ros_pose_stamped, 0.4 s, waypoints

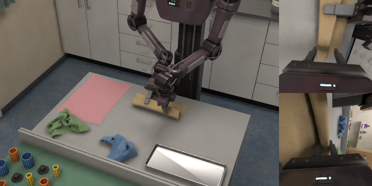R 387 -64 872, 88 -1 -47, 47 -1 88, 24. L 400 52 908, -34 1 -94, -94 1 34, 60. Base. Camera 1699 501 2069, -71 -33 -62, -41 91 -1
right_pose: {position: {x: 0.3869, y: -0.0640, z: 0.8723}, orientation: {x: 0.609, y: 0.603, z: 0.363, w: 0.365}}
right_gripper: {position: 0.0242}
left_pose: {position: {x: 0.4003, y: 0.0518, z: 0.9076}, orientation: {x: 0.692, y: -0.700, z: -0.126, w: 0.121}}
left_gripper: {position: 0.0597}
base: {forward: 0.0000, left: 0.0000, turn_left: 0.000}

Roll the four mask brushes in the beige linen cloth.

right_pose: {position: {x: 0.3869, y: -0.0640, z: 0.8723}, orientation: {x: 0.609, y: 0.604, z: 0.362, w: 0.366}}
right_gripper: {position: 0.0210}
left_pose: {position: {x: 0.4022, y: 0.0527, z: 0.8976}, orientation: {x: 0.692, y: -0.700, z: -0.127, w: 0.121}}
left_gripper: {position: 0.0637}
base: {forward: 0.0000, left: 0.0001, turn_left: 0.000}
